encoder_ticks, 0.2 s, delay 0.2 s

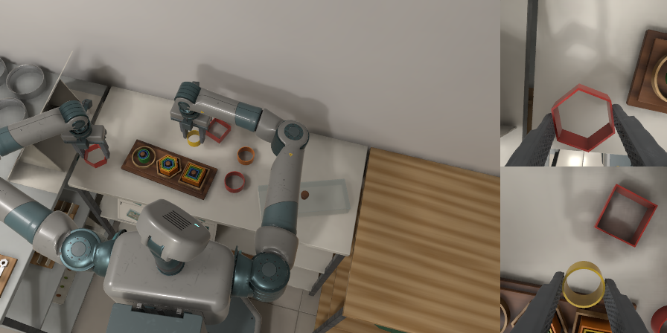R joints 85 7 -83 88 -96 96 -90, 591 68 96, 0 0 -100, -18 -98 0, 51. L joints 102 71 -106 124 91 -84 60, 474 392 91, 0 0 -100, 13 -99 0, 71. Torso joints 642. Base. Camera -227 -184 1633, 43 2 -90, 14 -99 4
3015,2126,1103,3047,961,3142,1029,51,3211,2858,845,3457,3079,1092,2729,71,642,0,0,2048

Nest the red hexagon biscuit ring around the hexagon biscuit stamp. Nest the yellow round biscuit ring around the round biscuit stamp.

3020,1981,1095,2978,958,3137,1105,47,3212,2941,851,3507,3071,1069,2698,67,642,0,0,2048
